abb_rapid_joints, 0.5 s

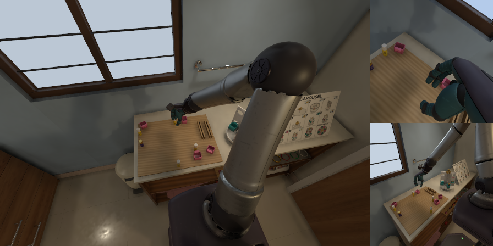R joints 26 28 32 116 21 10 -28, 516 86 230, -12 22 -97, 98 20 -7, 34, tips 15 22 124, 24 71 125, 6 71 125, -10 40 66, -22 39 60. Torso joints 794. Base. Head -11 52. Camera 16 139 853, 60 -12 -79, -20 -98 0
MoveAbsJ [26.0,28.4,31.5,115.6,21.2,9.7,-27.8], vmax, fine, tool0;
g_MoveTo 34.1;
Set_thumb [15.1,22.2,124.2];
Set_index [23.7,71.0,125.1];
Set_middle [6.4,71.5,125.1];
Set_ring [-9.8,40.0,66.2];
Set_little [-21.6,39.1,59.5];
Set_torso [794.0];
Set_base [0.0,0.0,0.0];
Set_head [-11.4,52.0];

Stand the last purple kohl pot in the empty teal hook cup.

MoveAbsJ [-19.0,38.8,6.7,112.7,42.5,-13.2,0.0], vmax, fine, tool0;
g_MoveTo 34.4;
Set_thumb [15.3,21.9,124.2];
Set_index [23.7,71.1,125.1];
Set_middle [6.3,71.7,125.1];
Set_ring [-9.8,40.1,66.6];
Set_little [-21.1,39.3,59.3];
Set_head [-11.2,52.0];
